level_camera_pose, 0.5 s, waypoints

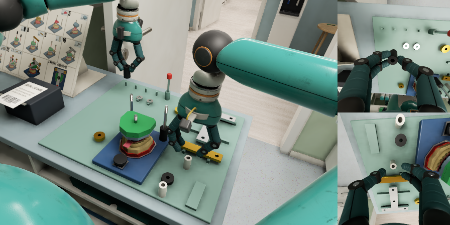R 83 388 394, -3 100 2, -91 -4 42, 33, tips 0 -26 145, 12 25 147, -12 25 146. L -102 344 693, -3 100 3, 91 4 -41, 13, tips 0 15 145, 12 -15 146, -12 -15 146. Base. Camera 467, 5 60 80, 100 -8 0
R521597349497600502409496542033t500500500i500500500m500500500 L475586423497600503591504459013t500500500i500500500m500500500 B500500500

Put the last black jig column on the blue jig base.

R521597349497600501409496542033t500501500 L480574395498600502591503458000t500490496i500507498m500509497
